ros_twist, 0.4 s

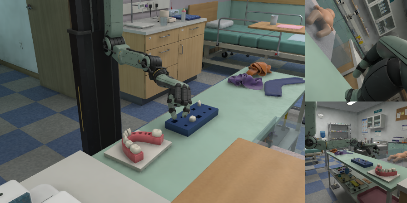R 586 -131 122, 45 -43 -78, 88 8 46, 15, tips 19 32 149, 20 80 150, 8 53 89, -13 49 79. Camera 1185 -882 605, -64 65 -41, 71 70 0

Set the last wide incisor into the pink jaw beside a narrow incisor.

twist: {linear: {x: 0.009, y: 0.233, z: -0.008}, angular: {x: 0.12, y: 0.01, z: 0.10}}
gripper: {position: 0.015}
thumb: {thumb_x: 0.000, thumb_y: 0.000, thumb_z: 0.000}
index: {index_x: 0.000, index_y: 0.000, index_z: 0.000}
middle: {middle_x: 0.000, middle_y: 0.000, middle_z: 0.000}
ring: {ring_x: 0.000, ring_y: 0.000, ring_z: 0.000}
